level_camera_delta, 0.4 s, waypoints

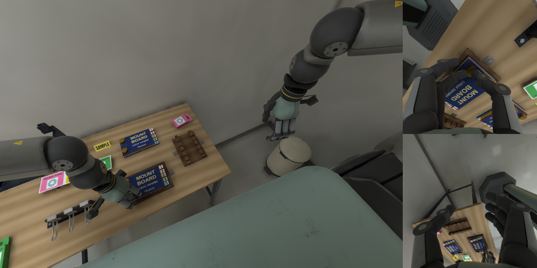R 244 429 328, 0 100 0, 20 0 -98, 60, tips 0 -39 145, 23 38 146, 0 38 146, -23 38 146. L -280 601 139, 0 100 1, -90 0 43, 6, tips 0 12 145, 23 -29 147, 0 -12 145, -23 -29 146. Base. Head -22 55. Camera 658, 0 82 57, 100 0 0

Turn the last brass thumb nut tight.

R500500500500500500501t500500500i500500500m500500500r500501500 L498508500500609501497t500497500i500499500m500501501r500500500 B500500500
